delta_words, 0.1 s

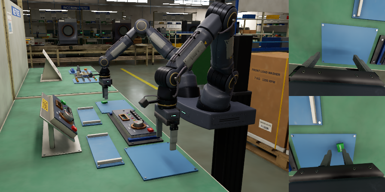R -245 425 1660, 1 100 0, -41 1 91, 35. L 78 381 882, 0 100 0, -33 0 94, 110. Base. Camera 1302, 0 24 97, 100 -1 0

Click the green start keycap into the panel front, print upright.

R left 8 down 9 away 12 ccw 5 L right 0 open 1 B500500500
